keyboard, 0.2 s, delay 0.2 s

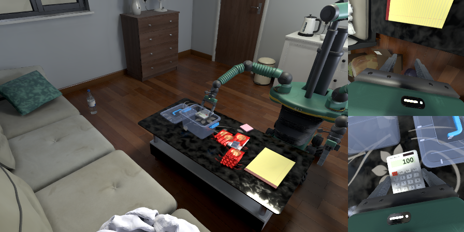R 275 1054 1635, -34 88 -32, -68 0 73, 99. L 858 945 925, -35 87 -35, 61 50 61, 60. Base. Camera 1238, 0 55 83, 100 0 0

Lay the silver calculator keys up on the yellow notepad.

R> d33 r20 s12 x10
